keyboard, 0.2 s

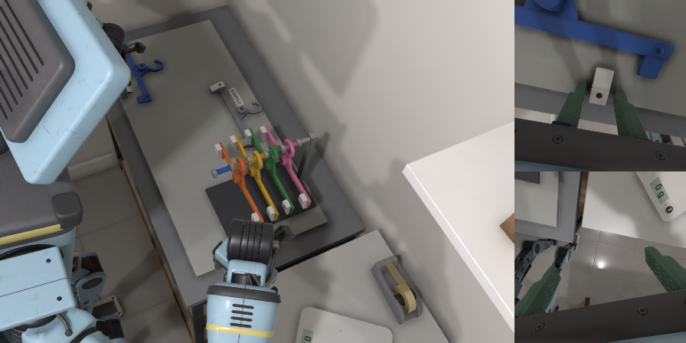R 50 991 335, -1 100 0, 77 1 -64, 110. L -314 1264 1023, 0 100 0, 43 0 -90, 37. Base. Camera 2072, 7 86 51, 100 -8 0

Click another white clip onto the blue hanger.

L> x34
